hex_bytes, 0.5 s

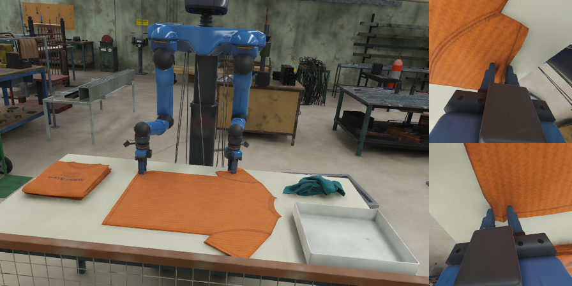R -326 721 1489, 0 100 -1, -7 -1 -100, 30. L 140 721 1552, 0 100 0, -47 0 89, 25. Base. Camera 736, 2 35 94, 100 -6 0

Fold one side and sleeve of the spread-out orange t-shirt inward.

80484A7FE7F28127FCD9A7FE7B17FF8047FD7FBD90800800800
